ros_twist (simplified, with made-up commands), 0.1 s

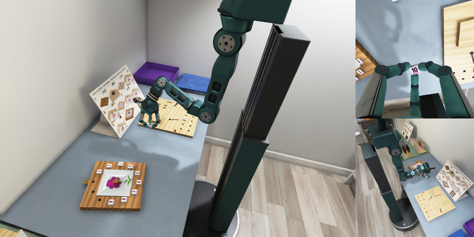R 391 -11 138, -2 -1 -100, -70 -71 2, 21, tips 0 -20 152, 15 9 151, -17 10 152. Base. Camera 118 841 857, 12 -79 -60, -97 -21 9

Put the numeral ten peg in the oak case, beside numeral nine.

twist: {linear: {x: 0.134, y: 0.259, z: 0.000}, angular: {x: 0.00, y: 0.02, z: 0.11}}
gripper: {position: 0.006}
thumb: {thumb_x: 0.000, thumb_y: 0.000, thumb_z: 0.000}
index: {index_x: 0.000, index_y: 0.000, index_z: 0.000}
middle: {middle_x: 0.000, middle_y: 0.000, middle_z: 0.000}
cmd_vel: {linear: {x: 0.000, y: 0.000}, angular: {z: 0.00}}
